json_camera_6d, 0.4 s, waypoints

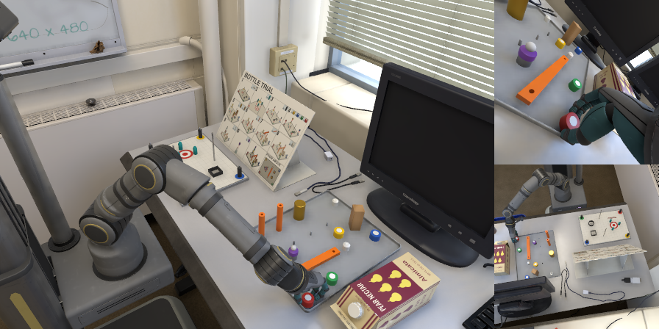R 149 324 873, 1 80 60, 94 -22 27, 29, tips 13 16 105, 20 57 106, 6 59 105. Base. Camera 1541, -1 -80 -60
{"arm": {"position": [0.149, 0.324, 0.873], "rotation": [-0.349, -0.556, 0.754, 0.937, -0.216, 0.274], "gripper": 0.029, "thumb": [0.013, 0.016, 0.105], "index": [0.020, 0.057, 0.106], "middle": [0.006, 0.059, 0.105]}, "base": [0.000, 0.000, 0.000]}

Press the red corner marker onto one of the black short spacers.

{"arm": {"position": [0.149, 0.316, 0.870], "rotation": [-0.350, -0.556, 0.754, 0.937, -0.218, 0.274], "gripper": 0.011, "thumb": [0.014, 0.030, 0.102], "index": [0.019, 0.049, 0.104], "middle": [0.005, 0.051, 0.103]}, "base": [0.000, 0.000, 0.000]}
